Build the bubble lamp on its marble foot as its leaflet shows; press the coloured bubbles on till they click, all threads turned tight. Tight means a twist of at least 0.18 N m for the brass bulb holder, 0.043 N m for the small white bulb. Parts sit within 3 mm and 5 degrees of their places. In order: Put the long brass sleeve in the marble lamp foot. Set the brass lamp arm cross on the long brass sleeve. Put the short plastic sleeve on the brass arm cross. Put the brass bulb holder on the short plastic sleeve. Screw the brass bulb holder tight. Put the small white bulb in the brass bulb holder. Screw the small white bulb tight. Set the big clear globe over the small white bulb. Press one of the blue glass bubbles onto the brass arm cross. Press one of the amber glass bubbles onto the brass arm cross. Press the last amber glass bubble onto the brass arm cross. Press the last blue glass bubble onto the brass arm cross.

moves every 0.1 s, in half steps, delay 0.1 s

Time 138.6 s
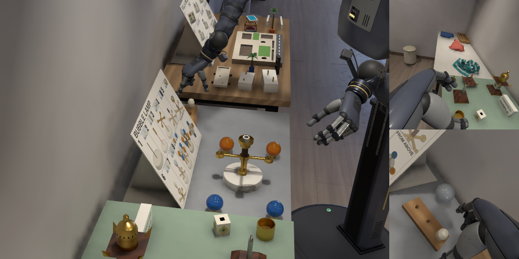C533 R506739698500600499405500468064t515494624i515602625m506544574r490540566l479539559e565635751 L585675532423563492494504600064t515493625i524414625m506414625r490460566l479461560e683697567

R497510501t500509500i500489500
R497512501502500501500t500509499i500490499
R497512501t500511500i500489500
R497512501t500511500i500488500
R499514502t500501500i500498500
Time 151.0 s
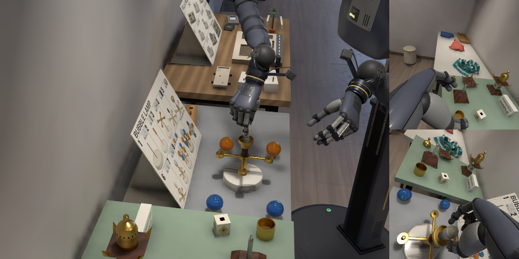C533 R548709588500600500447500415015t505525625i526566626m506544569r490541562l478540555e548631683 L585675531423563492494504600064t515493625i524414625m506414625r490460566l479461560e683697567

Rt502509499i498491499
Rt508510499i494489498
Rt510506500
Ri496493498
Ri495494497
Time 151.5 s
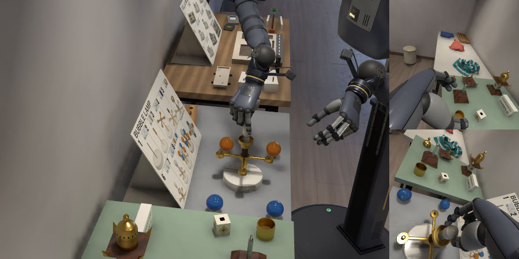C533 R548709588500600500447500415003t501533625i529557626m506544569r490541562l478540555e548631683 L585675531423563492494504600064t515493625i524414625m506414625r490460566l479461560e683697567

Rt509506499i494494497
Rt510506498i494494497
Rt511507498i494493497
Rt511508498i494493497
Rt510509497i494492497
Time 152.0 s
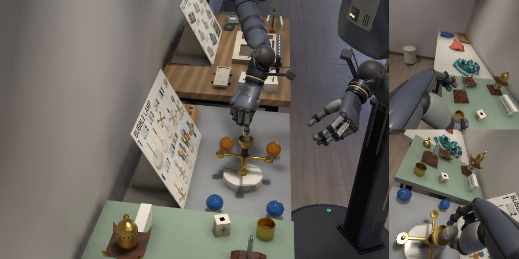C533 R548710588500600500447500415009t507529625i523561626m506544569r490541562l478540555e548631683 L585675531423563492494504600064t515493625i524414625m506414625r490460566l479461560e683697567

Rt509510497i496491497
Rt504500500i497500500
Rt502498500i499502500
Rt501496500i500505500
R500500500t499497499i502503499
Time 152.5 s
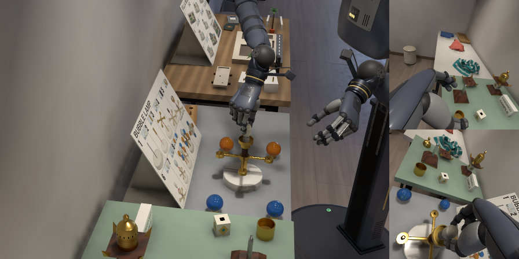C533 R548710588500600500447500415014t515526625i515565626m506544569r490541562l478540555e548631683 L584675531423563492494504600064t515493625i524414625m506414625r490460566l479461560e683697567

Rt492499500i507501500
Rt487503500i512497500
Rt485507500i513493500
Rt491508500i508493500
Rt499509499i501492499
